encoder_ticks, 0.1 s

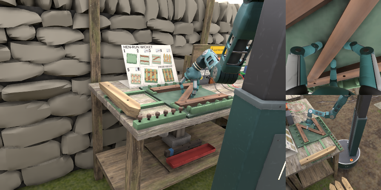R joints 9 20 85 37 -88 116, 520 -1 17, 0 0 -100, -50 -86 0, 65, tips 0 -43 152, 35 20 152, -34 20 152. Torso joints 701. Base. Camera -528 431 388, 93 -13 -35, -11 -99 6
2148,2272,3018,2469,1042,3368,65,0,-43,152,35,20,152,-34,20,152,701,0,0,2048

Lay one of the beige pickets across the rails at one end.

2148,2272,3020,2469,1040,3369,66,0,-42,152,36,21,152,-36,21,152,701,0,0,2048
